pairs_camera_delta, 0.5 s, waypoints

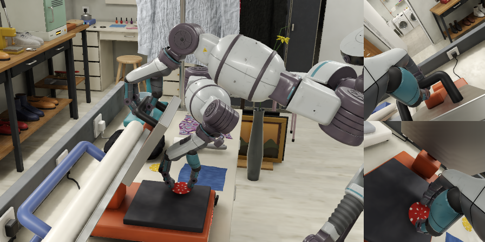R -5 193 1358, -2 92 39, -99 -6 9, 39, tips 21 26 153, 30 85 155, 6 86 155. L -110 -28 1222, -7 92 38, 99 12 -12, 0, tips 22 -49 152, 29 -64 154, 7 -57 151. Camera 794, 2 -93 -38

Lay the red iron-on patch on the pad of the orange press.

R: position x=-20 y=+33 z=-42 rotation rx=-0.3 ry=-0.2 rz=+0.1 grip=-15 thumb thumb_x=+1 thumb_y=+8 thumb_z=-1 index index_x=+0 index_y=-5 index_z=-1 middle middle_x=+0 middle_y=-3 middle_z=-1 | L: position x=-1 y=-9 z=-2 rotation rx=+0.2 ry=+0.0 rz=+0.5 thumb thumb_x=+4 thumb_y=-33 thumb_z=-15 index index_x=-1 index_y=+23 index_z=-11 middle middle_x=+0 middle_y=+3 middle_z=-2
